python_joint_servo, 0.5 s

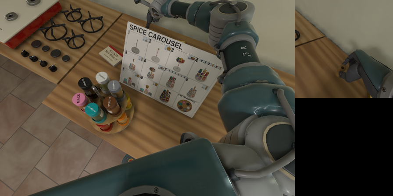R joints 80 31 -102 50 -112 36 -114, 778 -230 104, 13 25 -96, 91 -42 1, 9, tips 15 30 124, 15 64 125, 7 45 63, -10 42 56, -22 42 51. Torso joints 728. Base. Head -17 66. Camera 113 -22 645, 39 -12 -91, -30 -95 0
arm.servo_j([1.390, 0.546, -1.775, 0.873, -1.957, 0.628, -1.993])
arm.gripper.move(0.009)
arm.move_thumb(0.015, 0.030, 0.124)
arm.move_index(0.015, 0.064, 0.125)
arm.move_middle(0.007, 0.045, 0.063)
arm.move_ring(-0.010, 0.042, 0.056)
arm.move_little(-0.022, 0.042, 0.051)
torso.move(0.728)
base.move(0.000, 0.000, 0.000)
head.move(-0.302, 1.149)

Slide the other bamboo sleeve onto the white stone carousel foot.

arm.servo_j([1.534, 0.652, -1.743, 1.203, -1.884, 0.736, -2.154])
arm.gripper.move(0.000)
arm.move_thumb(0.016, 0.044, 0.120)
arm.move_index(0.017, 0.050, 0.121)
arm.move_ring(-0.011, 0.042, 0.056)
head.move(-0.299, 1.149)
